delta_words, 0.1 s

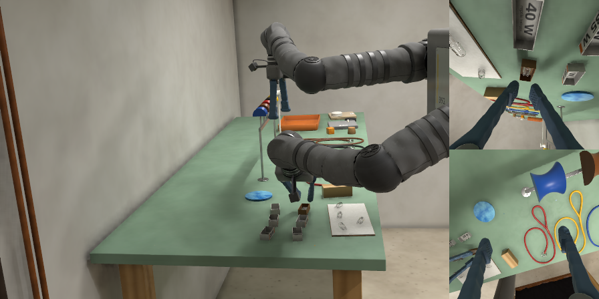R 163 310 1816, 0 100 0, 39 0 92, 124. L 193 510 1512, 24 73 64, -94 0 35, 21. Camera 562, -2 23 97, 100 8 0

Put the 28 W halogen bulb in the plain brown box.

R right 0 L left 6 up 43 near 16 open 39
